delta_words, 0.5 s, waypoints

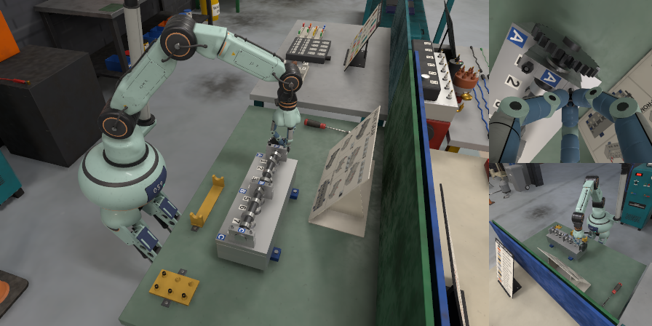R 129 743 953, 0 100 0, 97 0 -25, 4, tips 0 -11 146, 9 5 146, -8 4 147. Base. Camera 945, -1 66 75, 100 2 0

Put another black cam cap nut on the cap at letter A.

R right 2 down 14 tipaway 0 close 4t500513493i484491490m516490489
